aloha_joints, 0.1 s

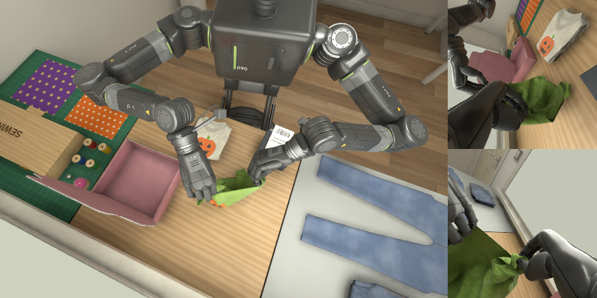R joints 92 44 -72 118 57 -64 45, 519 -64 222, 24 15 -96, 81 52 28, 0, tips 14 47 121, 17 60 126, 3 57 125, -13 51 122, -28 54 109. L joints 72 49 -59 128 70 -62 -25, 444 75 157, 50 -4 -86, 0 100 -5, 0, tips 17 -48 120, 20 -60 125, 5 -54 124, -12 -52 122, -28 -54 110. Torso joints 207. Base. Camera 613 -1 779, -36 -8 -93, -19 98 -1
[1.255, 0.847, -1.024, 2.234, 1.222, -1.089, -0.432, 0.00, 0.017, -0.048, 0.120, 0.020, -0.060, 0.125, 0.005, -0.054, 0.124, -0.012, -0.052, 0.122, -0.028, -0.054, 0.110, 1.610, 0.766, -1.260, 2.063, 1.001, -1.120, 0.787, 0.00, 0.014, 0.047, 0.121, 0.017, 0.060, 0.126, 0.003, 0.057, 0.125, -0.013, 0.051, 0.122, -0.028, 0.054, 0.109, 0.207, 0.000, 0.000, 0.000]

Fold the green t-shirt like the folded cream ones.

[1.289, 0.894, -0.981, 2.207, 1.322, -1.127, -0.412, 0.00, 0.019, -0.071, 0.107, 0.019, -0.040, 0.117, 0.004, -0.048, 0.120, -0.012, -0.052, 0.122, -0.028, -0.055, 0.110, 1.593, 0.726, -1.277, 1.998, 0.974, -1.110, 0.777, 0.00, 0.019, 0.072, 0.107, 0.020, 0.038, 0.117, 0.004, 0.049, 0.120, -0.013, 0.051, 0.122, -0.028, 0.054, 0.109, 0.207, 0.000, 0.000, 0.000]
